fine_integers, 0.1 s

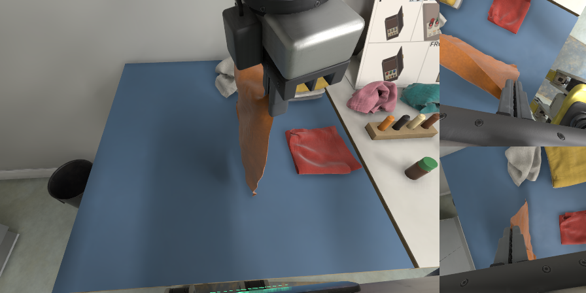R 540 -98 370, 15 19 -97, 1 -98 -19, 2. L 293 -88 368, 10 -17 -98, -98 -19 -7, 2. Base. Head -5 55. Camera 112 -6 545, 57 -5 -82, -9 -100 0
54016,-9793,37015,-29405,12,-2284,204,29312,-8845,36839,23581,-19505,2846,187,0,0,0,-879,9587

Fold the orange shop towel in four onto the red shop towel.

54063,-10394,36417,-29449,-6,-2285,503,29359,-9449,36238,23555,-19506,2859,0,-20,-3,-1,-880,9585
